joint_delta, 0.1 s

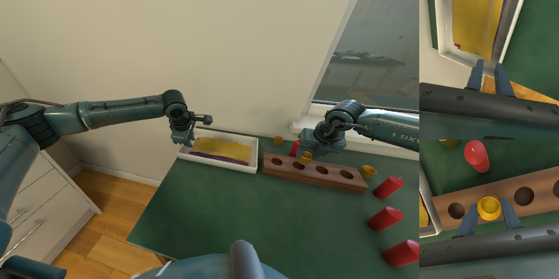R joints 96 48 -103 92 -100 70 -127, 563 -256 96, 30 -2 -95, -9 -100 -1, 40. L joints 89 43 -91 101 71 -75 -34, 546 174 109, 38 -4 -93, -92 7 -38, 21. Torso joints 312. Base. Camera 114 16 481, 77 15 -62, 19 -98 0

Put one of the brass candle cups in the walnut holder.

R490497497504491491509492 B500500500
